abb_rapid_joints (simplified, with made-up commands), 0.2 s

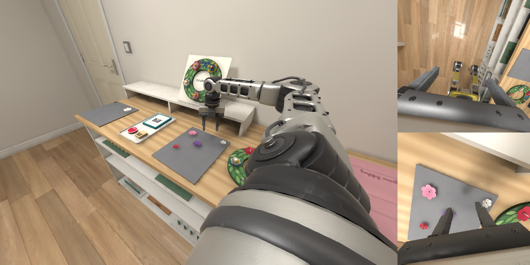R joints 42 90 -45 84 91 -86 53, 354 -568 81, 0 1 -100, -85 -53 0, 52. L joints 150 22 -120 83 -36 97 -130, 389 106 395, 0 0 -100, 0 -100 0, 110. Torso joints 375. Base. Head -56 35. Camera 89 -73 446, 46 -68 -57, -83 -56 0
T_ROB_R: MoveAbsJ [41.7,90.0,-45.3,84.2,90.7,-86.4,52.5], v10, fine, tool0;
T_ROB_R: g_MoveTo 52.3;
T_ROB_L: MoveAbsJ [150.4,21.7,-119.5,83.4,-36.4,97.4,-129.9], v10, fine, tool0;
T_ROB_L: g_MoveTo 110.0;
Set_torso [375.3];
Set_base [0.0,0.0,0.0];
Set_head [-56.0,35.1];

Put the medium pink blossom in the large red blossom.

T_ROB_R: MoveAbsJ [51.8,77.0,-45.7,73.4,80.7,-94.2,44.2], v300, fine, tool0;
T_ROB_L: MoveAbsJ [150.4,21.7,-119.5,83.4,-36.4,97.3,-129.8], v10, fine, tool0;
Set_head [-55.9,35.1];
